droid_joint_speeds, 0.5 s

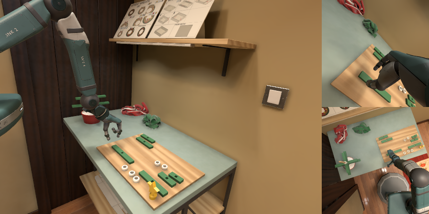R joints -19 43 127 -28 -3, 498 169 87, 1 -3 -100, 93 37 0, 22, tips 15 21 124, 15 73 125, 6 44 74. Torso joints 756. Base. Camera 413 -659 520, 35 88 -30, 93 -35 8

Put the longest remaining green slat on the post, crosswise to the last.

[0.18, 0.10, -0.02, -0.10, -0.24, 0.77, 0.000, 0.000, 0.000, 0.000, 0.000, 0.000, 0.000, 0.000, 0.000, 0.000, 0.000, 0.000, 0.000]
